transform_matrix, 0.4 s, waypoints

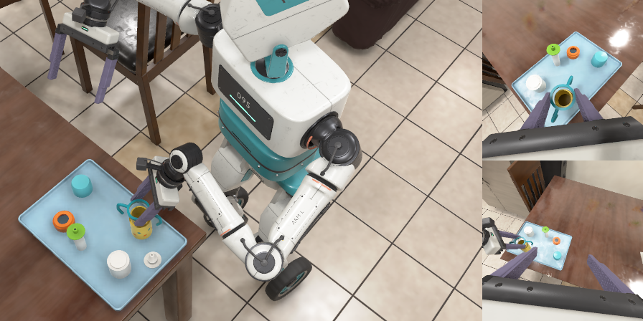R 436 -293 377, 54 22 -81, 38 -93 0, 128. L 450 -34 132, 45 -21 -87, -43 -90 0, 59. Base. Camera 771 626 1571, -38 -37 -85, -78 63 7
right matrix: 0.750 0.378 0.543 0.436 0.305 -0.926 0.222 -0.293 0.587 -0.001 -0.809 0.377; gripper: 0.128
left matrix: 0.784 -0.428 0.449 0.450 -0.372 -0.904 -0.213 -0.034 0.497 0.000 -0.868 0.132; gripper: 0.059
base: 0.000 0.000 0.000

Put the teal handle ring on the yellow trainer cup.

right matrix: 0.749 0.379 0.544 0.435 0.306 -0.925 0.223 -0.293 0.588 -0.001 -0.809 0.377
left matrix: 0.784 -0.431 0.447 0.449 -0.373 -0.902 -0.217 -0.033 0.497 0.004 -0.868 0.107; gripper: 0.053
